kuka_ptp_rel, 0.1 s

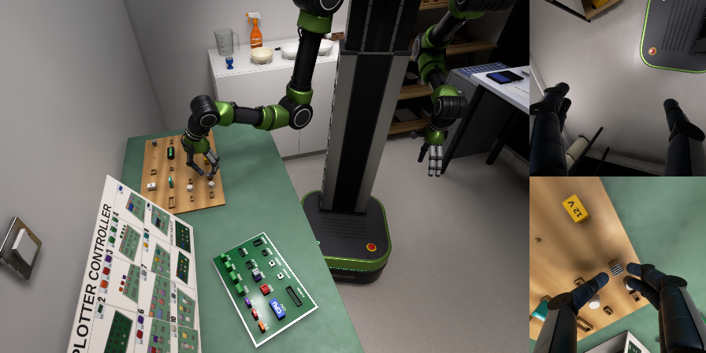R joints 51 5 111 -18 -90 -141, 338 -564 897, 7 16 -98, 5 99 16, 25, tips 0 -21 145, 12 20 147, -12 20 146. L joints 0 -52 138 0 -105 0, 163 220 833, 37 0 -93, -93 0 -37, 126, tips 0 75 145, 12 -74 147, -12 -74 147. Torso joints 644. Base. Camera 1067 -228 1594, -71 -13 -69, -14 99 -4

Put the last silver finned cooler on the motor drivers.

R: PTP_REL {A1 -0.02, A2 -0.10, A3 -0.30, A4 -0.01, A5 0.39, A6 0.14}
R: GRIP(15.0)
R: SET_thumb({thumb_x 0.0, thumb_y 1.0, thumb_z 0.0})
R: SET_index({index_x 0.0, index_y -1.0, index_z 0.0})
R: SET_middle({middle_x 0.0, middle_y -1.0, middle_z 0.0})
